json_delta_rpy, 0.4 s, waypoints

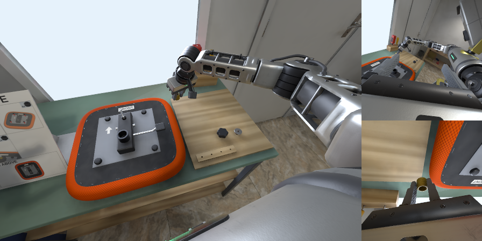R 572 -191 108, 34 8 -94, -24 97 0, 26. L 277 279 416, 21 -98 -7, -96 -22 17, 110. Base. Head -21 50. Camera 112 -28 517, 60 -23 -77, -36 -93 0

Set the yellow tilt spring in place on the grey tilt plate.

{"right": {"position": {"x": -22.4, "y": 127.5, "z": 85.0}, "rotation": {"roll": 0.1, "pitch": 0.4, "yaw": 8.1}, "grip": 0.15}, "left": {"position": {"x": -0.1, "y": 0.2, "z": -0.3}}, "base": {"forward": 0.0, "left": 0.1, "turn_left": 0.0}}
